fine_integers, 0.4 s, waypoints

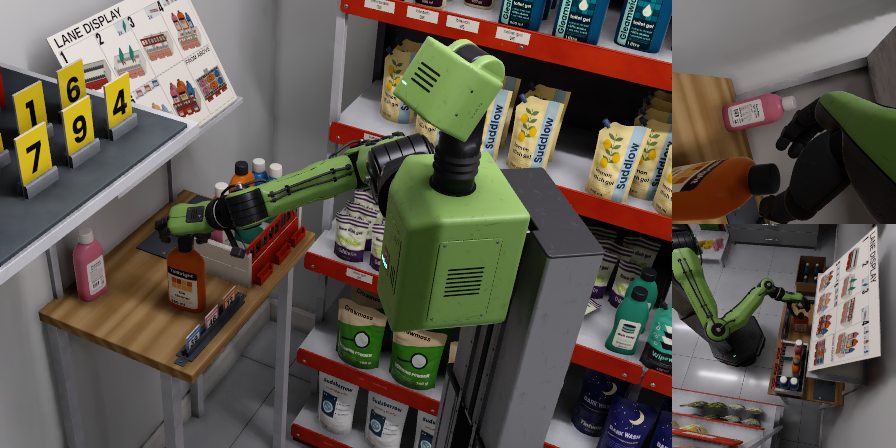R 430 -472 1056, 7 -60 -80, 98 -11 17, 51, tips 15 13 125, 24 79 126, 6 79 125, -10 40 66. Base. Camera 462 973 2125, -20 -79 -58, -98 19 7
42967,-47164,105585,19585,16579,-4725,5099,1534,1298,12483,2368,7898,12558,639,7896,12519,-974,4048,6584,0,0,0

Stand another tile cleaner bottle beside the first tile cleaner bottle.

43029,-47675,103515,19607,16796,-4688,4580,1531,1598,12483,2368,7657,12557,638,7673,12518,-974,3976,6533,1,-1,2
